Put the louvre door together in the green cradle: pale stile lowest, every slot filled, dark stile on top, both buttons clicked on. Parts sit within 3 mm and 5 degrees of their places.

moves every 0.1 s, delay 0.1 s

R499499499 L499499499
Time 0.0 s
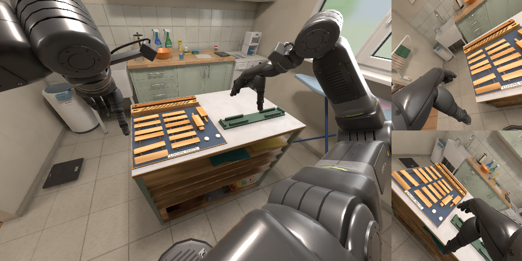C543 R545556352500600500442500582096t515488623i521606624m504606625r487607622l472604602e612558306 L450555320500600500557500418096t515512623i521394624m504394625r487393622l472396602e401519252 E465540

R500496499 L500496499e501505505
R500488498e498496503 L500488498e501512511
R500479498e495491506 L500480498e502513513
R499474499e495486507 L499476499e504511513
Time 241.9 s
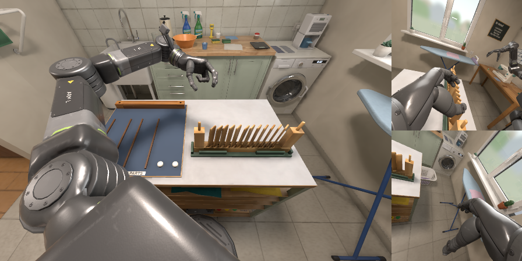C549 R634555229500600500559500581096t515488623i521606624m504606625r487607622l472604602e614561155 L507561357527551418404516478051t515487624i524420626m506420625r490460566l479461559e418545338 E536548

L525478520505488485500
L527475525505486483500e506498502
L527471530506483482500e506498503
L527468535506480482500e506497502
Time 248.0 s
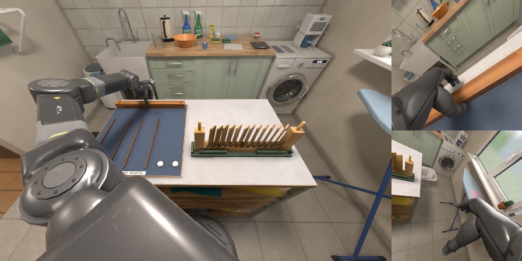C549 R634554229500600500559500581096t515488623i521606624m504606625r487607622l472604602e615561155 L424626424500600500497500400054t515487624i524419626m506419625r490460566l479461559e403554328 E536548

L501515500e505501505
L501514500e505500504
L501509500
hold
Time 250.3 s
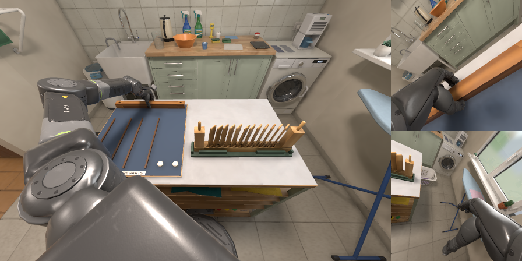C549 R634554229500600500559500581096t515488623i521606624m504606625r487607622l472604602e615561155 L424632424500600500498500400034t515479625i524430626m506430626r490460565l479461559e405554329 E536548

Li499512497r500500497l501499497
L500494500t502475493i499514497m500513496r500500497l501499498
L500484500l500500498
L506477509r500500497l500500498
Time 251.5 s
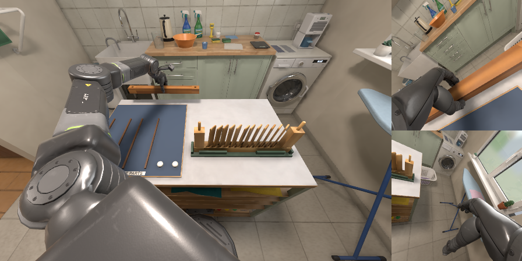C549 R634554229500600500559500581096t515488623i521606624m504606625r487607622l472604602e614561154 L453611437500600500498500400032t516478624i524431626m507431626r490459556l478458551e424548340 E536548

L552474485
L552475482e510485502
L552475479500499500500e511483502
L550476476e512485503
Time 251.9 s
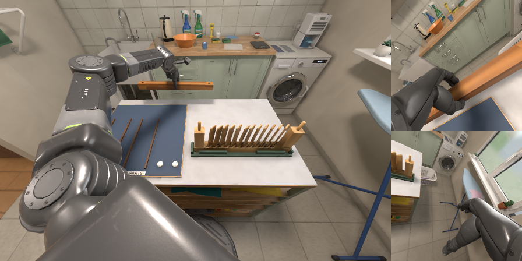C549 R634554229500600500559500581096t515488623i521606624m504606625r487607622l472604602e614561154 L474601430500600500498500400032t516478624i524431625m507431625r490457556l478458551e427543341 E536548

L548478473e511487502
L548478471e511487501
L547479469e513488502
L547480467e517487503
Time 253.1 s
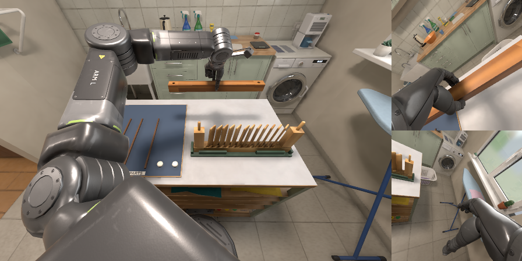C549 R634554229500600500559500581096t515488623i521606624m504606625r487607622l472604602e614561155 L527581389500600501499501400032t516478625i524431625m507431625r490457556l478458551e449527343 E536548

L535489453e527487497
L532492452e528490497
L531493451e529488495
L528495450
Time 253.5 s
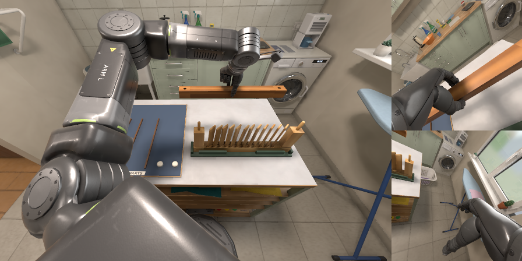C549 R634554229500600500559500581096t515488623i521606624m504606625r487607622l472604602e614561155 L540578370500600501499501400032t516478625i524431625m507431625r490457556l478458551e460523342 E536548

L526496448
L522499446
L518502446e528493492
L512503453e524493492
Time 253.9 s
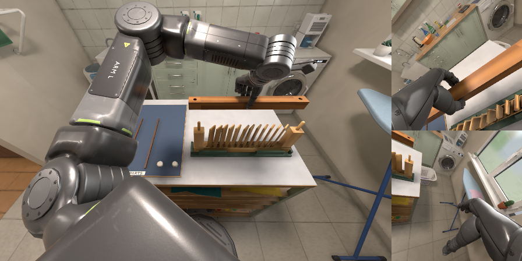C549 R634555229499600500559500581096t515488623i521606624m504606625r487607622l472604602e614561155 L550578349500600501499501400032t516478625i524431625m507431625r490457556l478458551e472520340 E536548

L507503463e518494493
L503502477
hold
L499499498
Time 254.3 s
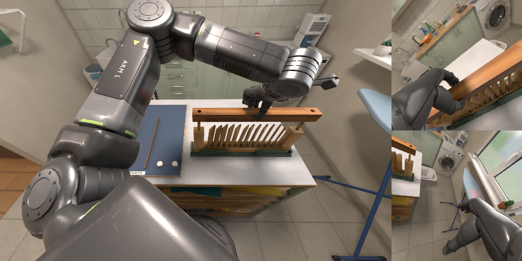C549 R634555229499600500559500581096t515488623i521606624m504606625r487607622l472604602e614561155 L552580338500600501499501400032t516478625i524431625m507431625r490457556l478458551e477518338 E536548

hold
hold
L499498500
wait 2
L498498500
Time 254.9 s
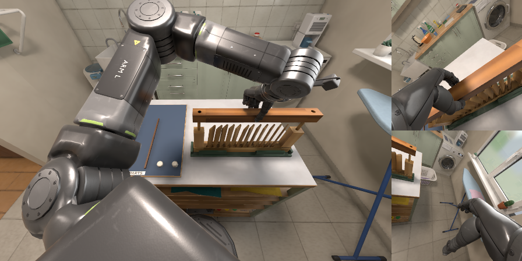C549 R634554229499600500559500581096t515488623i521606624m504606625r487607622l472604602e614561155 L552580338500600500499500400032t516478625i524431625m507431625r490457556l478458551e477518338 E536548

hold
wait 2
L498499501
L498501502499501499500
L498506502
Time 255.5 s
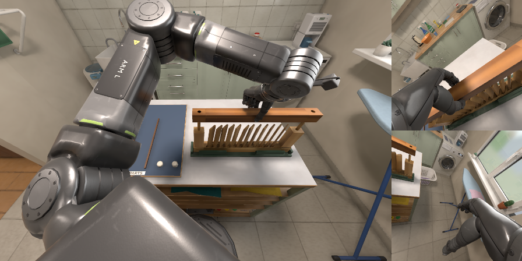C549 R634554229499600500559500581096t515488623i521606624m504606625r487607622l472604602e614561155 L552580338500600500498500400032t516478625i524431625m507431625r490457556l478458551e476519338 E536548

L498511501
L498513500
L499512500
L499507500
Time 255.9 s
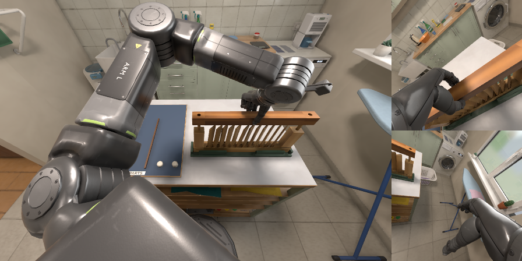C549 R634554229500600500559500581096t515488623i521606624m504606625r487607622l472604602e614561155 L551585338501600499498499400032t516478625i524431625m507431625r490457556l478458551e477521339 E536548

hold
L499499500
hold
hold
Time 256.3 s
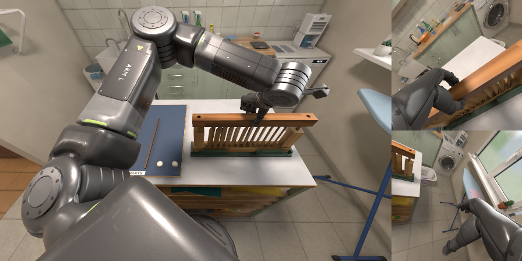C549 R634554229499600500559500581096t515488623i521606624m504606625r487607622l472604602e614561155 L552586338501600499498499400032t516478625i524431625m507431625r490457556l478458551e477522339 E536548

L499501500
L500505499
L500507499
L500506499
L500505499
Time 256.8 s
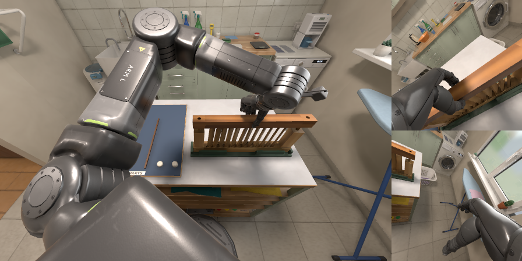C549 R634554229500600500559500581096t515488623i521606624m504606625r487607622l472604602e614561155 L552588338501600499498499400032t516478625i524431625m507431625r490457556l478458551e478523339 E536548

L499505500
L498505501
L497504501
L498502501
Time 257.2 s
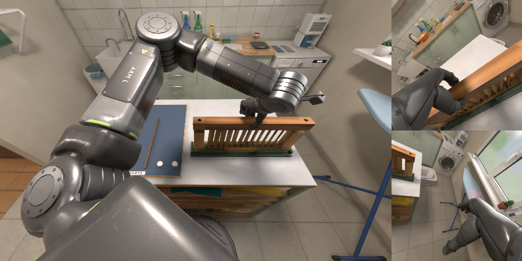C549 R634554229499600500559500581096t515488623i521606624m504606625r487607622l472604602e614561155 L552591338501600499498499400032t516478625i524431625m507431625r490457556l478458551e478525340 E536548

hold
hold
hold
L499502500
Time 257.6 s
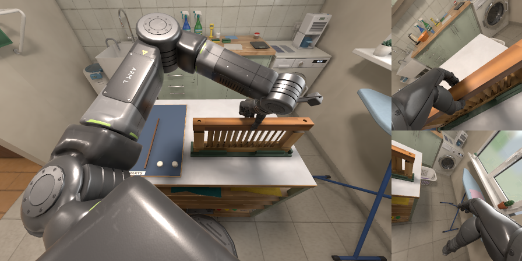C549 R634554229499600500559500581096t515488623i521606624m504606625r487607622l472604602e614561155 L552591338501600499498499400032t516478625i524431625m507431625r490457556l478458551e478525340 E536548

L499506500
L498508501e502502500
L498507501e503501499
L499504500
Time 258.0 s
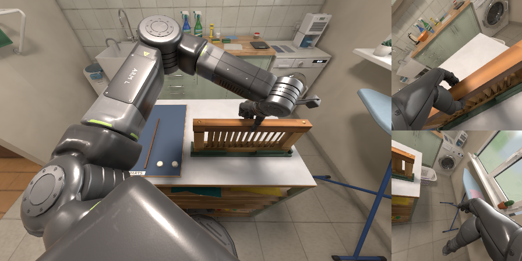C549 R634554229500600500559500581096t515488623i521606624m504606625r487607622l472604602e614561155 L552594339501600499498499400032t516478625i524431625m507431625r490457556l478458551e478526340 E536548

L499501500
hold
hold
hold
hold
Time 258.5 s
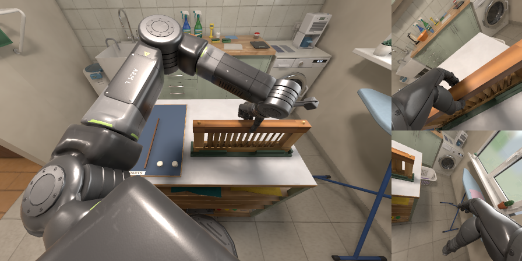C549 R634554229500600500559500581096t515488623i521606624m504606625r487607622l472604602e614561155 L552595339501600499498499400032t516478625i524431625m507431625r490457556l478458551e479526340 E536548

hold
L498499501
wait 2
L499499500t502474492i499512497m499511496
hold
L499500500t501487497i499506498m499506498
L499499500t500501500i499500500m501500500
Li500499500m500499500
Lt500501500i500498500m500498500
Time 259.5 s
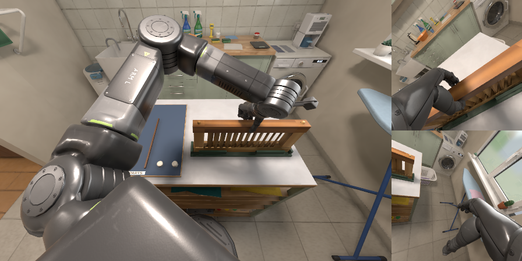C549 R634554229500600500559500581096t515488623i521606624m504606625r487607622l472604602e614561155 L552595339501600499498499400036t516480625i524429626m507429625r490457556l478458551e478526340 E536548

Lt500501500i500498500m500498500
Lt500502500i500497500m500497500
Lt500506500i500493500m500493500r500501504l500501503
Lt500504500
L499494500t499502500r500502507l501502506
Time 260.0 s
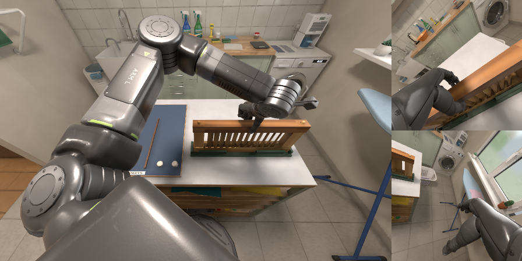C549 R634554229500600500559500581096t515488623i521606624m504606625r487607622l472604602e614561155 L552595339501600499498499400047t516485625i524423626m507423625r490458559l478459553e478526340 E536548

L499484500l500501503
L498473503500503500500r500499503l500500503
L498464507500508500500r500500502l500500502
L497464509500510500500r500500502e483484498
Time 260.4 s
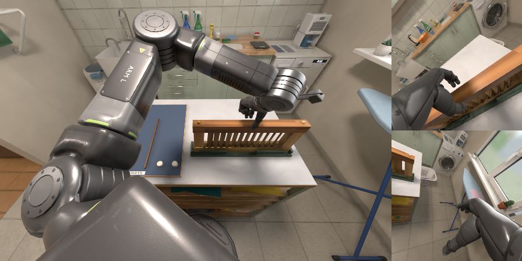C549 R634554229499600500559500581096t515488623i521606624m504606625r487607622l472604602e614561155 L551586340501600499493499400048t515485625i524421625m506421625r490458563l478460557e475522340 E536548

L498471508500509500500r500501503e486487498
L498482505500507500500r500501501l501500501
L499492503r500501501
hold
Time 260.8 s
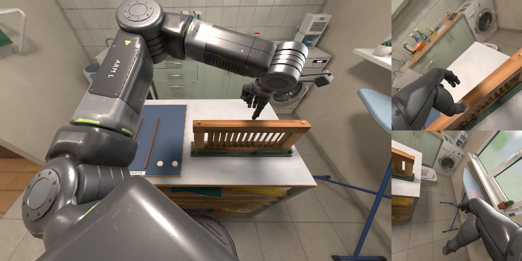C549 R634554229500600500559500581096t515488623i521606624m504606625r487607622l472604602e614561155 L551578342500600499483499401048t515485625i524421625m506421625r490460566l478460559e471519339 E536548

Ll500501501
hold
L499498501t500497500i499503500m500503500
L497491503500503500500i499502500m500502500
L496482506500508500500t501489499i499505500m500505499r500499498l501499498
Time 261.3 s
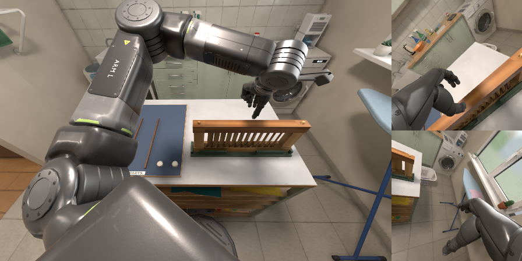C549 R634554229499600500559500581096t515488623i521606624m504606625r487607622l472604602e614561155 L551577342500600499482499402045t515483625i523423625m506423625r490460566l478461560e470519339 E536548

L494469510500513500500t500497500i500503500m500503500r500499500l501500500
L491459513500517500500t500492499i500505499m500505499r500500499l501500499
L486454514500520500500t499502500i501501500m500501500r500500501l500500501e467490498
L482453514500521499500
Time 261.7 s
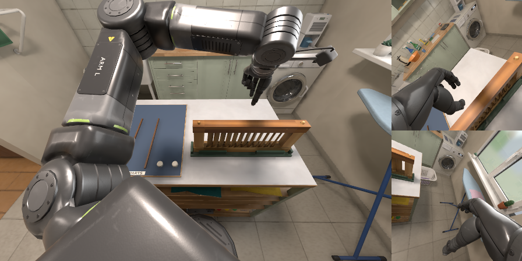C549 R634554229499600500559500581096t515488623i521606624m504606625r487607622l472604602e614561155 L548563347500600499461499408033t515476624i523428625m506428625r490460565l479461559e460516339 E536548

L477455512500520499500
L472459511500520500500
L465466508500521500500t500501500
L458474505500521500500
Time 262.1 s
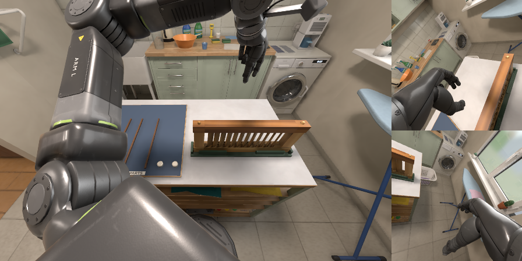C549 R634554229499600500559500581096t515488623i521606624m504606625r487607622l472604602e614561155 L538546351500600499437499422037t515479624i524427625m506427625r490460566l478461560e445516339 E536548

L452485501500521500500e452515495
L450495497500521500500e450518492
L450506493500521500500
L453514491500520500500
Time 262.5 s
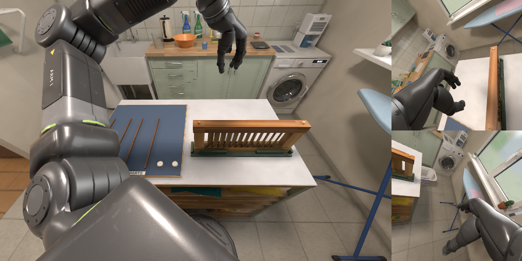C549 R634554229499600500559500581096t515488623i521606624m504606625r487607622l472604602e614561155 L519543350501600499417500444038t515480624i524427625m506427625r490460566l478461560e425524336 E536548

L455521489500520500500
L459526488500521500500
L462530487500521501500
L465533486500520501500
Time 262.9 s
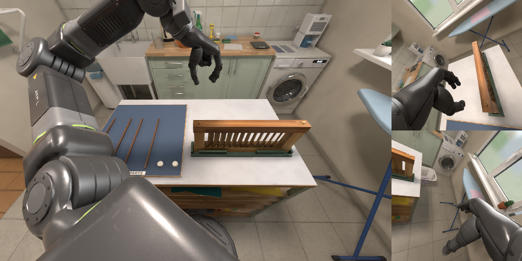C549 R634554229500600500559500581096t515488623i521606624m504606625r487607622l472604602e614561155 L502553345501600500405501469038t515480624i524427625m506427625r490460566l478461560e408536330 E536548

L468536485500521501500
L470538485499521500500
L473540485499521500500
L475541485500520500500
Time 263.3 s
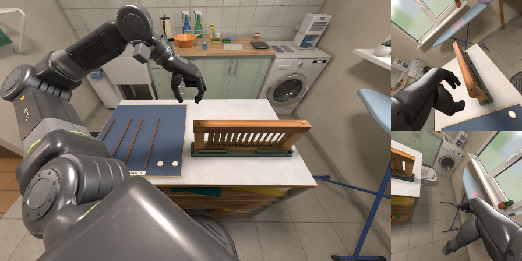C549 R634554229500600500559500581096t515488623i521606624m504606625r487607622l472604602e615561155 L490568339500600499400500497038t515480624i524427625m506427625r490460566l478461560e396547321 E536548

L478542484500520500500
L480543484500521500500
L482544484500521500500
L484545485500521500500
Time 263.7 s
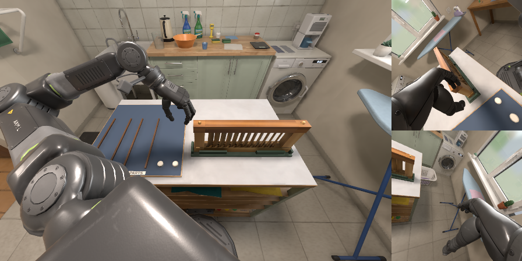C549 R634554229500600500559500581096t515488623i521606624m504606625r487607622l472604602e615561155 L482585332500600500403501525038t515480624i524427625m506427625r490460566l478461560e389552313 E536548

L487546485500521501500
L489546484500521501500
L490546484500521500500
L492547485500520500500
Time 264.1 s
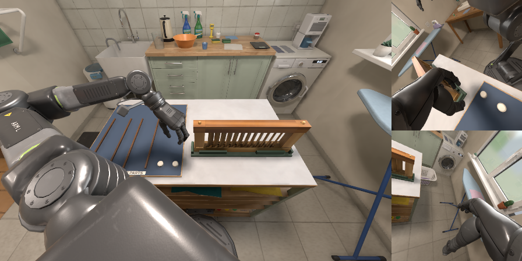C549 R634554229500600500559500581096t515488623i521606624m504606625r487607622l472604602e615561155 L477604325500600500414500551038t515480624i524427625m506427625r490460566l478461560e388553311 E536548

L494548485500519500500
L496547485500517500500
L498539487500512500500
L499529491500508500500
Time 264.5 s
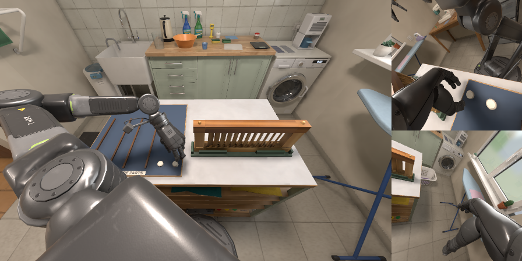C549 R634554229500600500559500581096t515488623i521606624m504606625r487607622l472604602e615561155 L475622319500600499428500569038t515480624i524427625m506427625r490460566l478461560e391553315 E536548

L500515496
L500505499
hold
hold
hold
